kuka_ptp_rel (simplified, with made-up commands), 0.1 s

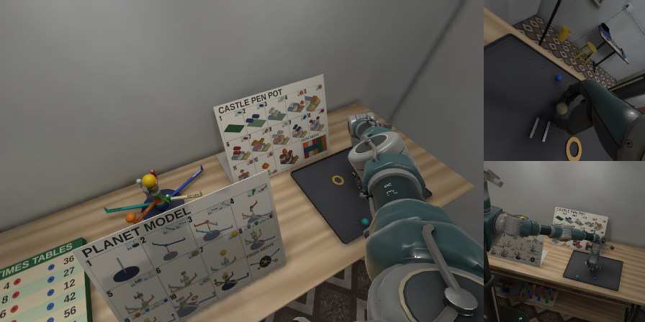R joints 60 46 -117 11 114 -93 148, 371 -612 23, -1 0 -100, -100 8 1, 31, tips 15 24 124, 24 70 126, 7 70 125, -10 41 66, -22 39 59. Torso joints 749. Base. Head -24 50. Camera 124 -38 706, 59 -26 -77, -41 -91 0

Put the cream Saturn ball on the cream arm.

PTP_REL {A1 -1.14, A2 -1.63, A3 0.53, A4 -3.78, A5 0.12, A6 -0.81, A7 -1.76}
GRIP(30.5)
